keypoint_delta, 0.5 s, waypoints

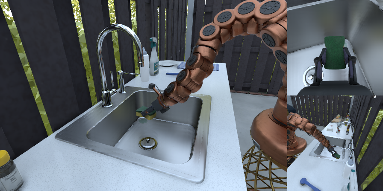R 0 417 727, -59 66 47, 62 0 79, 48. Camera 1261, -2 41 91, 100 5 0

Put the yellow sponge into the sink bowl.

R491579490503499509499499500
